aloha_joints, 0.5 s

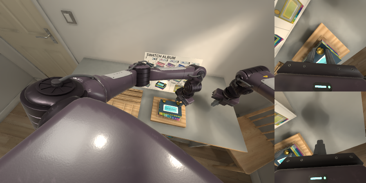R joints 91 13 -124 49 -64 22 125, 627 -175 161, 0 0 -100, 12 -99 0, 0. L joints 62 2 -72 50 -83 -32 105, 531 2 107, 0 0 -100, -45 -90 0, 34. Torso joints 856. Base. Head 39 58. Camera 112 42 752, 41 33 -85, 62 -78 0
[1.084, 0.042, -1.250, 0.874, -1.451, -0.557, 1.826, 0.31, 1.591, 0.222, -2.161, 0.861, -1.110, 0.381, 2.179, 0.00, 0.856, 0.000, 0.000, 0.000, 0.674, 1.014]

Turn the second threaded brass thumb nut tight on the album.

[1.037, 0.023, -1.135, 0.842, -1.477, -0.664, 2.614, 0.00, 1.590, 0.221, -2.161, 0.861, -1.110, 0.381, 2.179, 0.00, 0.856, 0.000, 0.000, 0.000, 0.674, 1.014]
